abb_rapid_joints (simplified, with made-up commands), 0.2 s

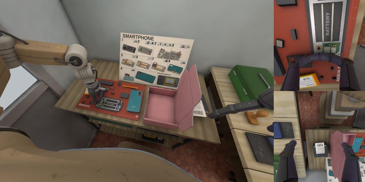R joints 147 39 -107 137 -71 43 99, 253 -240 276, 0 0 -100, 0 100 0, 126, tips 0 -74 146, 0 74 147. L joints 92 47 -112 107 -69 -6 151, 354 320 12, 1 0 -100, -100 -2 -1, 0, tips 0 7 126, 0 -5 127. Torso joints 482. Base. Camera 89 17 543, 58 15 -80, 25 -97 0
T_ROB_R: MoveAbsJ [147.1,38.7,-107.1,136.8,-70.5,43.0,99.0], v10, fine, tool0;
T_ROB_R: g_MoveTo 126.1;
T_ROB_R: Set_thumb [0.0,-74.4,146.1];
T_ROB_R: Set_index [0.0,73.6,146.7];
T_ROB_L: MoveAbsJ [92.4,46.9,-111.8,107.4,-69.0,-5.9,150.8], v10, fine, tool0;
T_ROB_L: g_MoveTo 0.0;
T_ROB_L: Set_thumb [0.0,7.1,126.2];
T_ROB_L: Set_index [0.0,-4.6,126.5];
Set_torso [482.4];
Set_base [0.0,0.0,0.0];

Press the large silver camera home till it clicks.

T_ROB_R: MoveAbsJ [147.3,38.6,-107.0,136.5,-70.7,43.3,98.8], v10, fine, tool0;
T_ROB_L: MoveAbsJ [90.8,45.8,-112.5,106.1,-68.0,-7.1,150.5], v40, fine, tool0;
T_ROB_L: Set_thumb [0.0,-1.9,124.4];
T_ROB_L: Set_index [0.0,8.4,121.6];
Set_torso [481.4];
Set_base [0.2,-0.2,0.0];
